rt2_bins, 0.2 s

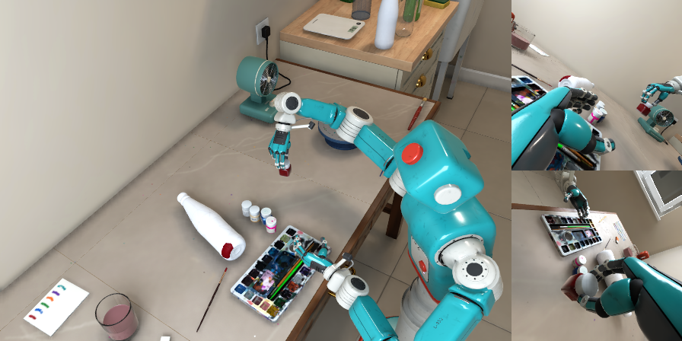R 357 -314 153, -2 3 -100, 56 83 1, 24, tips 10 14 82, 15 48 83, 4 47 83, -6 28 38, -14 27 35. L 344 -86 99, -18 -98 8, -98 17 -7, 52, tips 0 -2 81, 12 -65 82, 2 -63 82, -9 -63 80, -18 -63 71. Camera 547 554 966, -9 -72 -69, -98 19 -7

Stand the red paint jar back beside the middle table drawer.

0 128 99 108 128 127 131 215 127 125 129 129 130 128 128 129 128 128 128 128 128 128 128 128 128 128 128 128 128 47 128 128 128 128 128 128 128 128 128 128 128 128 128 128 128
